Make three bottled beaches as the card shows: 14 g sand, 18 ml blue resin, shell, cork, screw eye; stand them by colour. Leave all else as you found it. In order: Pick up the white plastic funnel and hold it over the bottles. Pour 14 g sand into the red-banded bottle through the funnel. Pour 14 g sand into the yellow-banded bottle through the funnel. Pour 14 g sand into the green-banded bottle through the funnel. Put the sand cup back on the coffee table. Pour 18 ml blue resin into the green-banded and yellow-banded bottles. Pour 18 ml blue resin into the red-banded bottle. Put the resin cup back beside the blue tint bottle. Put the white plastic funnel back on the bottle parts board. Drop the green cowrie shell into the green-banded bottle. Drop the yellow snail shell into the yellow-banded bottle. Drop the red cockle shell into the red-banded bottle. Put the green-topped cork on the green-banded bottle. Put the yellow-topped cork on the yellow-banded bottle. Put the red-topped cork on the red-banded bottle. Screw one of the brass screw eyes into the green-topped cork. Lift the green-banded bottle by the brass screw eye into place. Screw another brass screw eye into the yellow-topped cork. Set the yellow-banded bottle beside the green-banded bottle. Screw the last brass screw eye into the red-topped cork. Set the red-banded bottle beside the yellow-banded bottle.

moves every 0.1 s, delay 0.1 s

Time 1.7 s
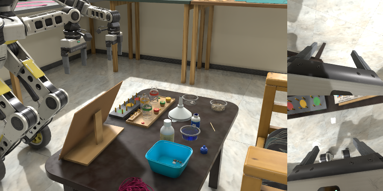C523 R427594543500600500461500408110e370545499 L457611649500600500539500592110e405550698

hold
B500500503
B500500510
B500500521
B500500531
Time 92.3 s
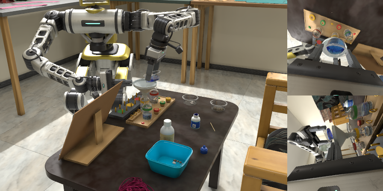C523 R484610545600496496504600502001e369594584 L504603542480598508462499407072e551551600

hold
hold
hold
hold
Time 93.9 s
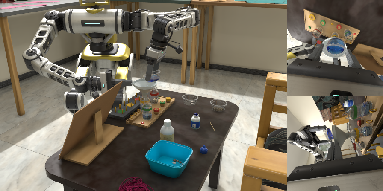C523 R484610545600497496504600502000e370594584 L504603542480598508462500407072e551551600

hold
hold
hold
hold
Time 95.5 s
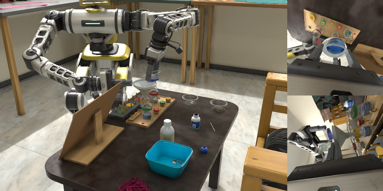C523 R484610545600497496504600502000e370594584 L504603542480598508462500407072e551551600

hold
hold
hold
hold
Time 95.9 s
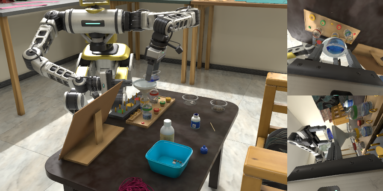C523 R484610545600497496504600502000e370594584 L504603542480598508462500407072e551551600

hold
hold
hold
hold
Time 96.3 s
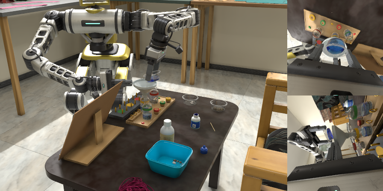C523 R484610545600497496504600502000e370594584 L504603542480598508462500407072e551551600

hold
hold
hold
hold
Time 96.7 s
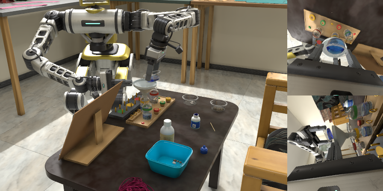C523 R484610545600497496504600502000e370594584 L504603542480598508462500407072e551551600

hold
hold
hold
hold
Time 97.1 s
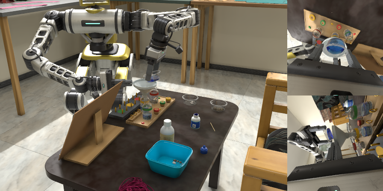C523 R484610545600497496504600502000e370594584 L504603542480598508462500407072e551551600

hold
hold
hold
hold
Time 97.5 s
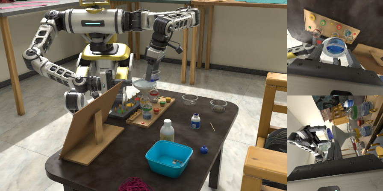C523 R484610545600497496504600502000e370594584 L504603542480598508462500407072e551551600

hold
hold
hold
hold
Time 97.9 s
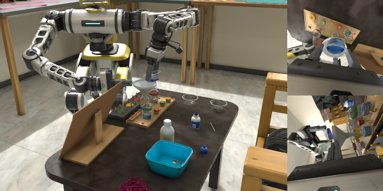C523 R484610545600497496504600502000e370594584 L504603542480598508462500407072e551551600

hold
hold
hold
hold
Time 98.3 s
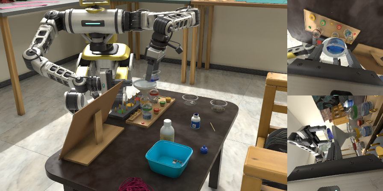C523 R484610545600497496504600502000e370594584 L504603542480598508462500407072e551551600

hold
hold
hold
hold
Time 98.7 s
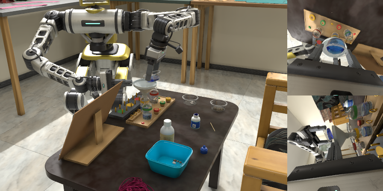C523 R484610545600497496504600502000e370594584 L504603542480598508462500407072e551551600

hold
hold
hold
hold
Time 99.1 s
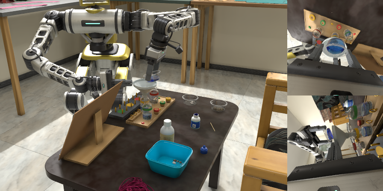C523 R484610545600497496504600502000e370594584 L504603542480598508462500407072e551551600

hold
hold
R500496500 L500494500
R500490500499500500500 L499487500501500500500e498493499
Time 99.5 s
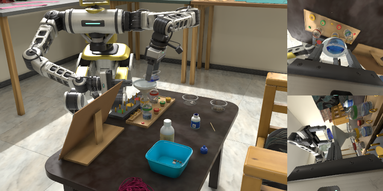C523 R484610545600497496504600502000e370594584 L504603542480598508462500407072e551551600

R500484500 L499480500e498490500
R500481500 L500475501
R500479500 L500473501
R500480502 L501475501
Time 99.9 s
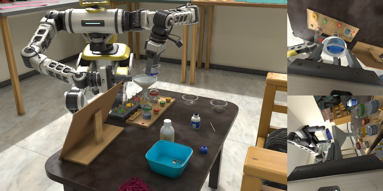C523 R484604545600497496503600501000e368590582 L504595542480598509462500407072e550548600

R503486506 L503482506
R506492512 L506489512
R509496518 L509496518
R511499522 L511499522
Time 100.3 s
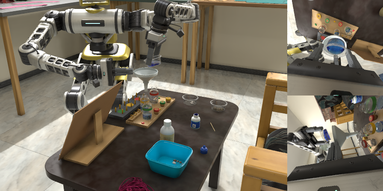C523 R486597548600497496503600501000e367587581 L505586545480598509462500407072e551546602

R512501525 L512500525
R512501526 L513500526
R512500525 L512501524
R511500522 L510501522
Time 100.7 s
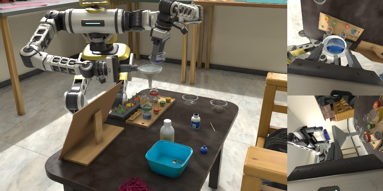C523 R491597558600497496503600501000e368591583 L511586555480598508462500407072e557550611

R508500516 L508500516500501500500
R505500511 L505500510
R502500505 L502500505
L501500502
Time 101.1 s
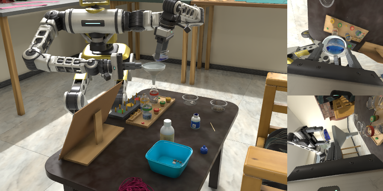C523 R495597566600497496504600501000e369594584 L514586562480598508462500408072e560553618

hold
L500500500
R500500500
hold
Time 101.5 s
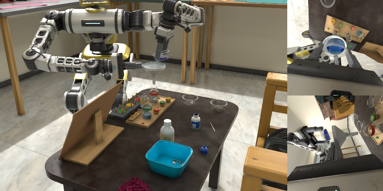C523 R495597566600496496504600501000e369594584 L515586563480598508462500408072e560553618

hold
hold
hold
hold
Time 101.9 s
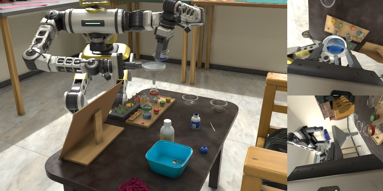C523 R495597566600497496504600501000e369594584 L515586563480598508462500408072e560553618

hold
hold
R500503500 L500503500
R501506501 L501506500500500501500
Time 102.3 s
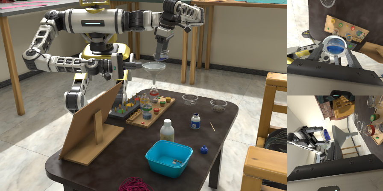C523 R495597566600496496504600501000e369594584 L515586563480598508462500408072e560553618

R501510501501500501500 L501512500
R501513500 L500516500
R500515500500500500500 L500519500
R500516500 L500519500
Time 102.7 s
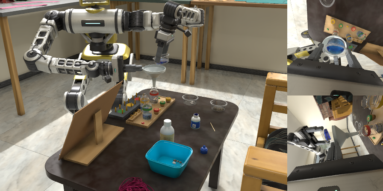C523 R495601566600497496503600502000e370596585 L515591563479597509462500408072e561554619

R500516500 L500519500
R500515500 L500518500
R500511501 L500514500
R500506500 L499509500
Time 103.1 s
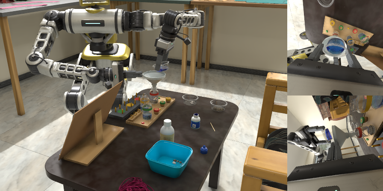C523 R495608566600497496503600502000e371600587 L515600563479597509461500408072e561556621

R500503500 L499505500
L500503500
hold
hold
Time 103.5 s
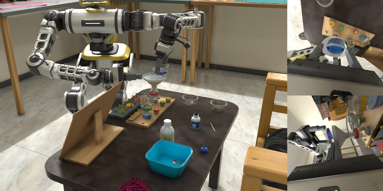C523 R495610566600497496503600502000e371602588 L514603563479597508462500408072e561557621

hold
hold
hold
hold
